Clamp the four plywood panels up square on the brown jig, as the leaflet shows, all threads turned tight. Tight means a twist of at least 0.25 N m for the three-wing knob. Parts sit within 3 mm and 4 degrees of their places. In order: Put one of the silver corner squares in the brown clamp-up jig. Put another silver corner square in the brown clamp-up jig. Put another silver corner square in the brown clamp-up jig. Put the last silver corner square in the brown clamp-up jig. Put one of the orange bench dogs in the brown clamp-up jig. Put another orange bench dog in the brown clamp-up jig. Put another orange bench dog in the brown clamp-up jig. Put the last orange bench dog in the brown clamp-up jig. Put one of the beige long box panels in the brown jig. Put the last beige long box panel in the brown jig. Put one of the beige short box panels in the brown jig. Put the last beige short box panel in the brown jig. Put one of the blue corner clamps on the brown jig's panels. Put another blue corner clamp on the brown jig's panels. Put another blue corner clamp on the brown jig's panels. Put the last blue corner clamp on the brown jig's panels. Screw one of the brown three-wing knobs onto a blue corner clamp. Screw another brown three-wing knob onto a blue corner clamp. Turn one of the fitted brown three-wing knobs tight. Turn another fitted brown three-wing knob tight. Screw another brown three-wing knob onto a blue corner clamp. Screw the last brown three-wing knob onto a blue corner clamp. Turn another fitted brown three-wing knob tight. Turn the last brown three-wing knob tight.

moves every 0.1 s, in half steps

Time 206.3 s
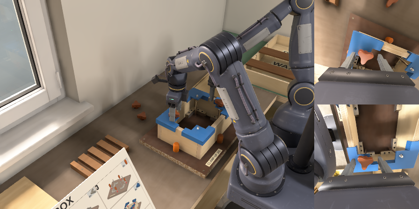C537 R568694514500600500420500561068e630588527 L520694495500600500537500593068e543592434

R500498497500458500460 L500498500500456500460
R501500498500480500460 L501498498500480500460
R501500498500494500460 L501500498500496500460
hold
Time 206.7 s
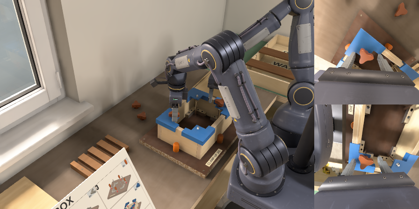C537 R568694514500600500407500536060e629589528 L520694495500600500509500600064e544592435

R501498498500502500464 L501498498500500500460
L501498498
hold
hold
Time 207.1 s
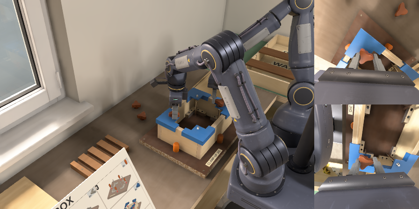C537 R568694514500600500407500536039e629589528 L520695495500600500509500600039e544592435

R503498500500516500500 L501498498502516501500
R504498501500558500500 L502498497502550501500
R504498501502594501500 L502498497500580500500
R506498502502604501500 L504498495500588500500
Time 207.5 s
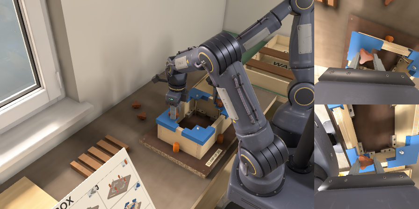C537 R568694515500600500435500576039e630588526 L520695495500600500549500587039e542593434

R506498502500608500500 L502498497500592500500
R507498500500610500500 L502498497500592500500
R506498499500606500500 L502498497501590498500
R506498499500608500500 L502498497501594498500
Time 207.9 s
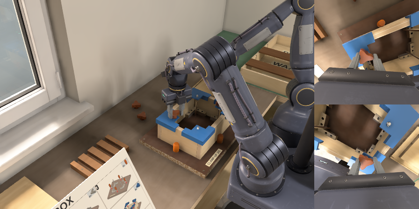C537 R569694515500600500512500599039e630587523 L520695494500600499594500535039e538594430

R506498499500598500500 L502498497500584500500
R504498498500566500500 L501498498500560500500
R504498498500548500500 L503498500500546500500
R504498498500538500500 L503498500500538500500
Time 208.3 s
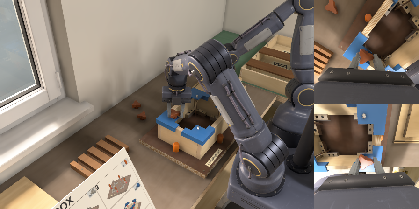C537 R570694515500600500556500583039e630586520 L520695493500600499600500492039e535595429

R504498498500536500500 L503498500501538498500
R504498498500538500500 L503498500503538500500
R503498500500534500500 L503498500502534501500
R503498500500526500500 L503498500500526500500
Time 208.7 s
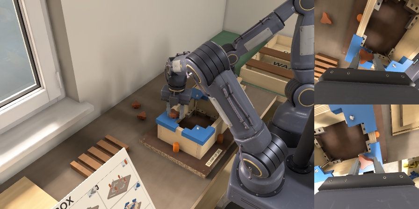C537 R570694514500600500575500567039e630585519 L520695493500600500595500468038e534596427

R503498500500518500500 L504498501500518500500
R503498500500500500500 L503498500500500500500
hold
hold
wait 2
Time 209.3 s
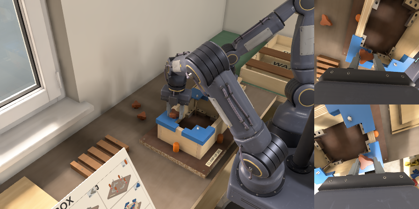C537 R570694514500600500576500565039e630585519 L520695493500600500594500465038e534596427

L502498501500510500500
L502498501503524500500
L500498500503532500500
L502498501500534500500
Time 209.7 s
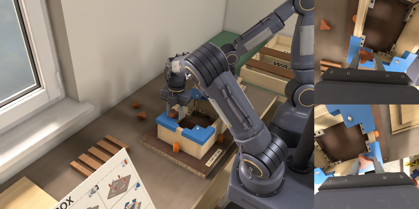C537 R570694514500600500576500565039e630585519 L519695493500600500588500453039e533597426

L503498502500526500500
L505498504502518501500
L505498504503516500500
L506498505501514498500
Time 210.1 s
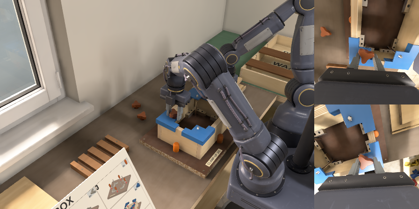C537 R570694514500600500576500565039e630585519 L518695492499600500580500441037e532597425

L509498504501510498500
L509498504501512498500
L509498504501520498500
L509498504501528498500
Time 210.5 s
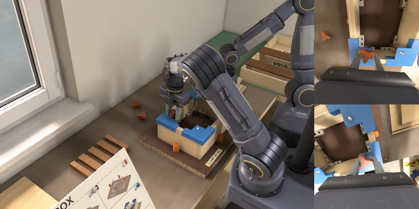C537 R570694514500600500576500565039e630585519 L518695492500600500575500434035e531598425

L512498504501532498500
L515498503501532498500
L518498503500520497500
hold
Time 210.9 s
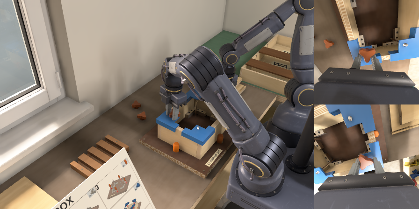C537 R570694514500600500576500565039e631585519 L516695493499600500560501420029e530598425

hold
L503498500500500500493
L503498500500500500504
hold
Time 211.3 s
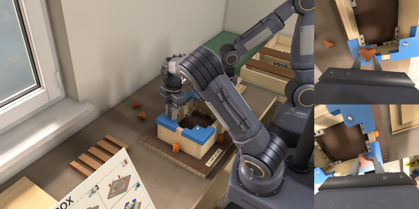C537 R570694514500600500576500565039e630585519 L516695492498600500559501419027e530598425

hold
L503498500500500500500
hold
hold
L504498501500500500509
L503498500
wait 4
L503498500500500500540
L503498500500500500540
L503498500500500500540
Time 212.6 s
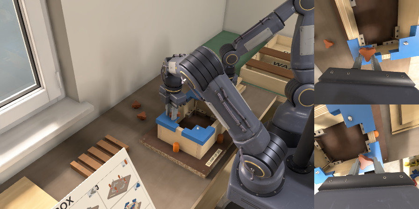C537 R570694514500600500576500565039e630585519 L516694492498600500559501419025e530599425

L503498500500500500540
L501498498500500500538
hold
hold
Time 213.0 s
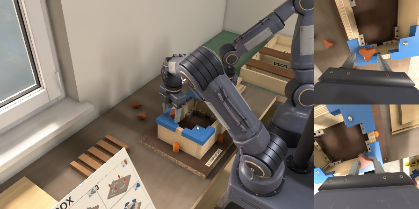C537 R570694514500600500576500565039e630585519 L516694492498600500559501419065e530599425

hold
hold
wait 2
L506500502501492498500
L531500508504454495500
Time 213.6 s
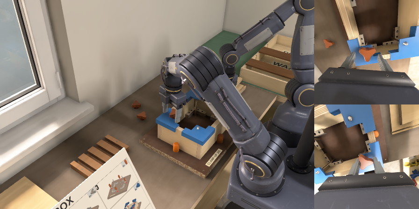C537 R570694514500600500576500565039e630585519 L516695492499600500561501421068e530599425

L552500513504416495500
L539498511502418497500
L514498505501442498460
L503500500500468500460
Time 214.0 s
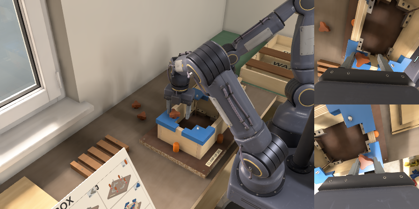C537 R570694514500600500576500565039e630585519 L523695495501600502593500464068e534596427

L503500500500490500460
L503498500
L503498500500500500463
L514498495
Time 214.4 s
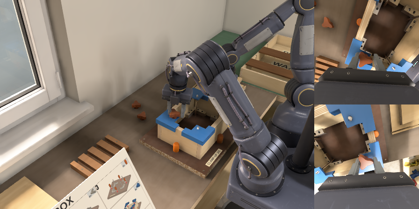C537 R570694514500600499576500565039e631585519 L520695496500600503595501469039e534596428

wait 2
L521498491497504498500
L521498491497508498500
L521498491497510498500
L521498491498512496500
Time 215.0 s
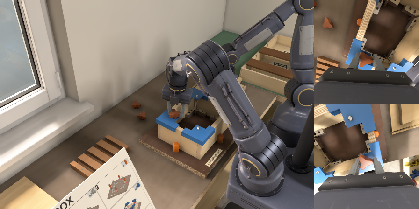C537 R570694514500600499576500565039e631585519 L520695496499600503595502467039e534596427

L521498491498514496500
L521498491497516498500
L523498492497516498500
L523498492497514498500
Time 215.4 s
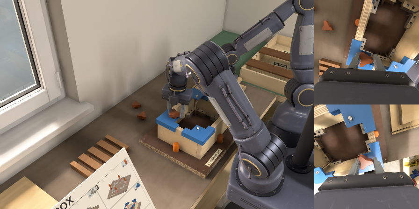C537 R570694514500600499576500565039e631585519 L520695495499600503592502461040e534596427

L523498492497514498500
L523498492497516498500
L523498492498516496500
L523498492498516496500
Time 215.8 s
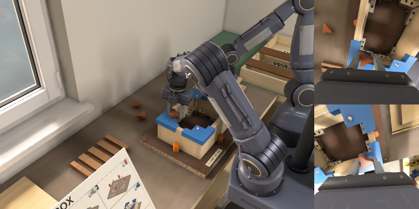C537 R570694514500600499576500565039e631585519 L520695495499600503589502455040e534596427

L522498494497516498500
L522498494497516498500
L522498494498516496500
L522498494498516496500
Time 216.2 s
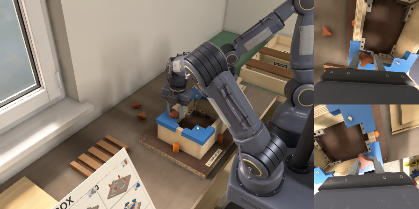C537 R570694514500600499576500565039e631585519 L520695495500600503586502449041e533596426

L522498494498516496500
L524498495497516498500
L524498495497516498500
L524498495498518496500
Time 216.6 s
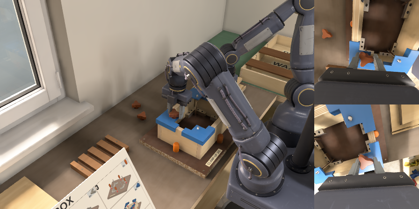C537 R570694514500600500576500565039e631585519 L520695495500600502583502444041e533597426

L524498495498516496500
hold
L524498495498510496500
hold
hold
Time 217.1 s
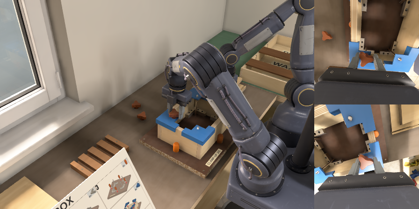C537 R570694514500600500576500565039e631585519 L520695495500600502580501440041e533597426

L503498500500500500500
hold
hold
hold
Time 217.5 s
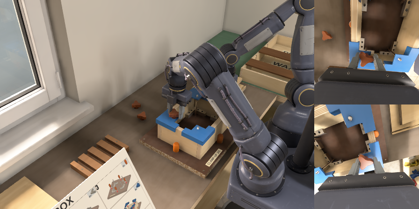C537 R570694514500600500576500565039e630585519 L520695495500600502580501441041e532597426

L500500500500500500500
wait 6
L500498500
R503500500500498500521 L500498500500500500529
hold
hold
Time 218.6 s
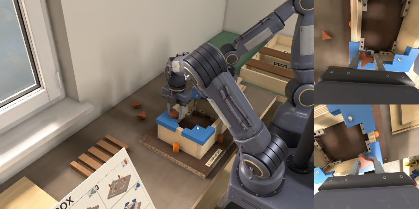C537 R570694514500600500576500566039e630585519 L520695495500600502581501441041e532597427

hold
hold
hold
R501498498
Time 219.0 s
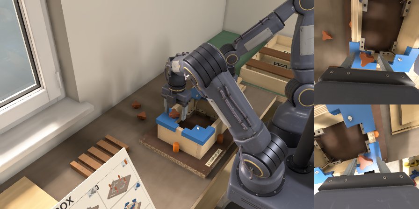C537 R570694515500600500575500566060e630585519 L520695495500600502581501441070e532597427

hold
R501498498500500500464 L504498498
L512480497500508497500
L521458495
L509442494498484499500
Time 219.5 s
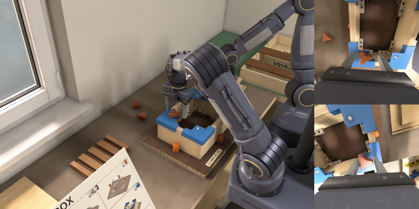C537 R570694514500600499575500566040e630585519 L522690494501600502579500438070e533596425

R503496500500500500520 L490436493500456500488
R503480500 L475454490500430500500
R500458500 L468478486500408500500
R482444507502498504500 L465494484498400499500
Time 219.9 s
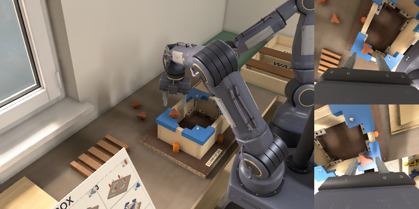C537 R570690514500600499575500566060e633585519 L517681492501600502599500484058e538593422

R458450517505494504503 L462498485498398499500
R434472526508490506500 L459500485500396500500
R416500533509488509500 L463500486500398500500
R410516536510488510500 L463498486500398500500
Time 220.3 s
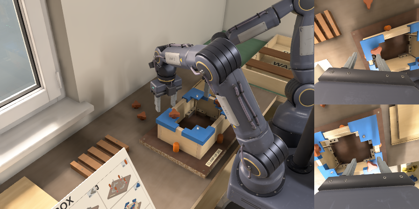C537 R556684520495600504571501571063e627586519 L509681489500600502581499558058e540592423

R411522537510488510500 L463498486500398500500
R410522536509488511500 L465498484500398500500
R411522537509488511500 L465498484500400500500
R410522536509488511500 L463498486500398500500
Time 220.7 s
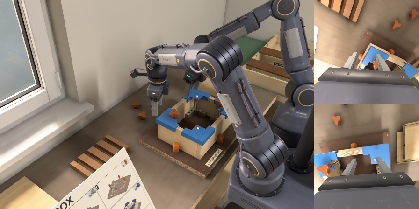C537 R536689528487599510564500577063e611591521 L500681486499600501516499599058e541591425

R411520537509488511500 L463498486500400500500
R410520536509488511500 L468498486500410500500
R407522536509486511500 L472498487500420500500
R410522536508486513500 L480498490502442501500
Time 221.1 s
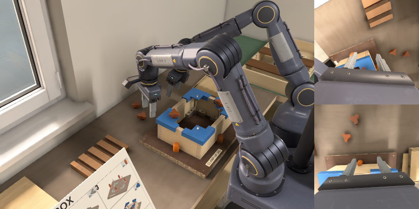C537 R516694536479597515556500583063e597599523 L492681483499600501450499587058e541592428

R410522536508488513500 L489498495502462501500
R411520534508488513500 L495498496500482500500
R410520536508488513500
R412524535506488512500 L503498500500500500500
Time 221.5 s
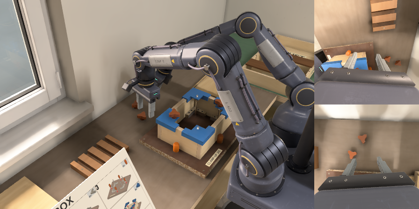C537 R495699544469594517548500588063e585611525 L490681482499600501435499576058e541592429

R414530534506488512500
R428534527505488511500
R445538522503492510500
R466534512502496507500
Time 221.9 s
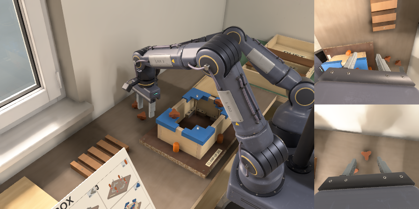C537 R479707550461591517541500591063e575626528 L491681482499600501436499576058e541592429

R485528507502498504500
R496514502
hold
hold
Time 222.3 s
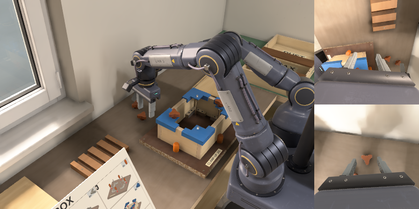C537 R477711551460590518540500592063e573630528 L491681482499600501436499576058e541592429

R498518499
R494538501
R492550504
R492548504
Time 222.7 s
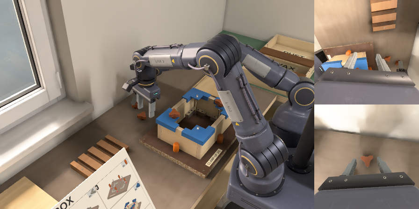C537 R475718552460590518540500592063e571635528 L491681482499600501436499576058e541592429

R495542504
R498528503
R500514500
hold
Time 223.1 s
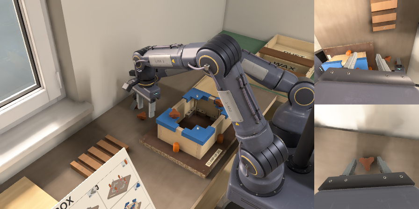C537 R474725552460590518540500591063e569640528 L491681482499600501436499576058e541592429

hold
R503498500502500501467
hold
hold
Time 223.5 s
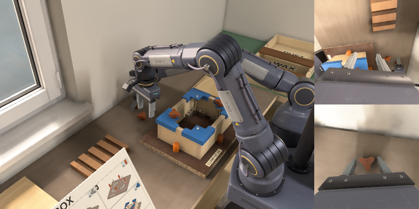C537 R474725552459590518540500592063e569640528 L491681482499600501436499576058e541592429

hold
hold
hold
R503496500
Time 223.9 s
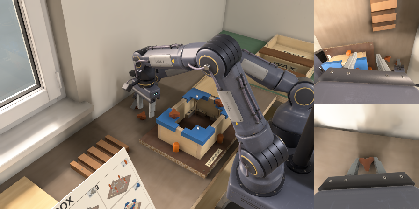C537 R474725552459590518540500591044e569640528 L491681482499600501436499576058e541592429

R507480498
R515460496
R537444490
R560442482
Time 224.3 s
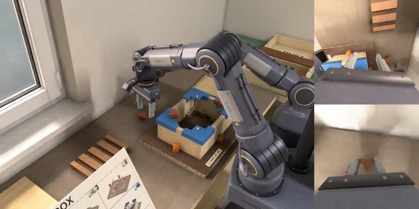C537 R480716551459589519540500591044e572631528 L491681482499600501436499576058e541592429

R574444477498498499500
R579446476
R581450477e562424500
R582452476
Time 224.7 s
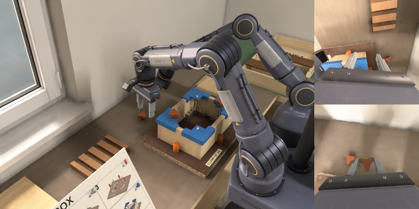C537 R497705545459590518540500592044e585612528 L491681482499600501436499576058e541592429

R583454474500498500500
R582454476
R582454476
R582454476
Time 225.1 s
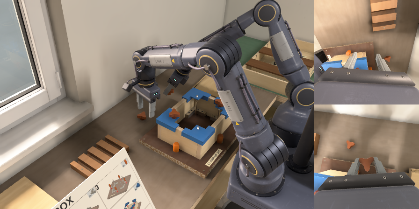C537 R515695540458589517539500592044e601598525 L491681482499600501436499576058e541592429

R580454475
R585454475500498497500
R586458474
R583462474500498500500
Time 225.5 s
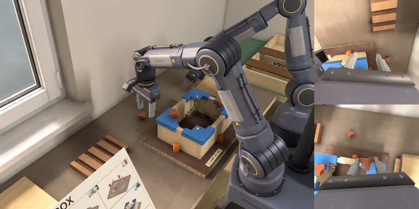C537 R533686535459590517538500593044e619588521 L491681482499600501436499576058e541592429

R575474478
R566486481 L501500498
R541504488
R520516493
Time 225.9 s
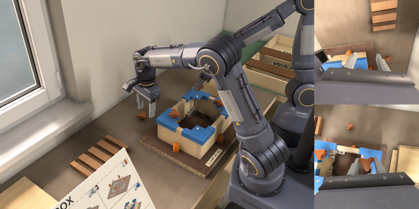C537 R545684531458589517537500593044e632585519 L491681482499600501436499576058e541592429

hold
R501504498
hold
hold
hold
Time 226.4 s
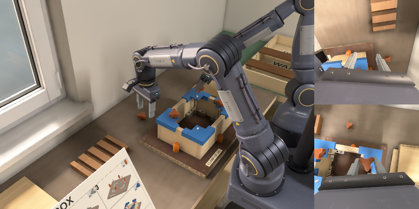C537 R545685531459590517537500593044e631585519 L491681482499600501436499576058e541592429

R501502498
R500506500
R500510500501500498500
R500510500
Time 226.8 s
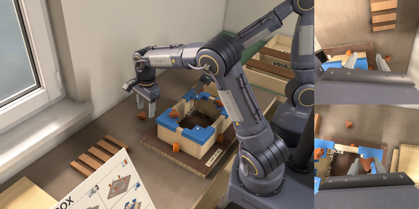C537 R545687531459590517537499593044e630585519 L491681482499600501436499576058e541592429

R500508500500500500500
R502508501
R503508500
R503510500
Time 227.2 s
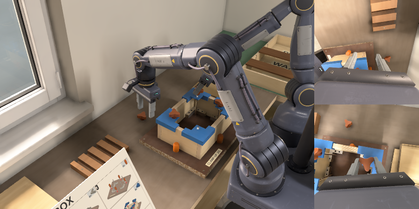C537 R545689531459590517537500593044e628585519 L491681482499600501436499576058e541592429

R501510498
R501508498
R501508498
R501508498
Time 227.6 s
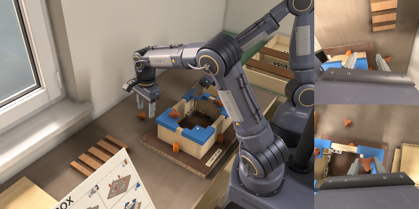C537 R545692531459590517538500593044e626586519 L491681482499600501436499576058e541592429

hold
R501498498
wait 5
R503498500500526500500
R503498502500552500500
